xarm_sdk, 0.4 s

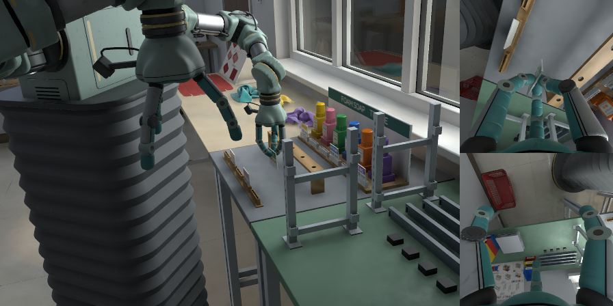R 436 -285 400, 0 0 -100, 0 100 0, 142, tips 0 -82 147, 71 41 147, -71 41 147. L 323 356 113, 0 0 -100, -17 99 0, 0, tips 0 7 146, 8 -6 147, -6 -2 146. Base. Camera 792 -807 620, -43 82 -37, 90 43 -9
right.set_servo_cartesian([436.2, -284.6, 400.0, 180.0, -0.1, -180.0])
right.set_gripper_position(850)
right.move_thumb(0.0, -81.8, 146.7)
right.move_index(70.7, 40.8, 146.7)
right.move_middle(-70.7, 40.8, 146.7)
left.set_servo_cartesian([322.8, 356.0, 113.3, 179.9, -0.2, -170.1])
left.set_gripper_position(0)
left.move_thumb(0.0, 7.1, 146.2)
left.move_index(8.2, -5.7, 147.3)
left.move_middle(-6.5, -2.5, 145.9)
base.move(0.0, 0.0, 0.0)

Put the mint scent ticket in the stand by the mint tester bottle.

right.set_servo_cartesian([436.4, -284.6, 400.0, 180.0, -0.2, -180.0])
left.set_servo_cartesian([354.0, 460.6, 133.1, 179.9, 0.1, -170.1])
left.move_thumb(0.0, -3.0, 140.9)
left.move_index(-6.8, 3.8, 138.1)
left.move_middle(6.5, 4.1, 138.0)
base.move(0.0, -0.1, 0.0)
